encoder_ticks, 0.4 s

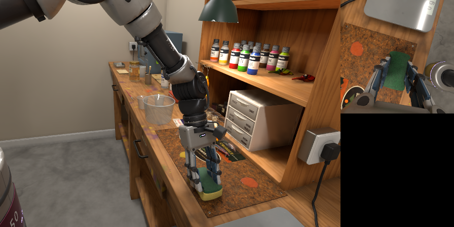R joints -9 56 83 -31 41 -61, 612 9 35, 13 -32 -94, -99 -9 -11, 46. Torso joints 151. Camera 338 -399 432, 33 85 -40, 94 -34 6
1941,2688,2989,1699,2511,1353,46,151

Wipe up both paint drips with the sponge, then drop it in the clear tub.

1875,2700,2963,1717,2511,1304,44,151
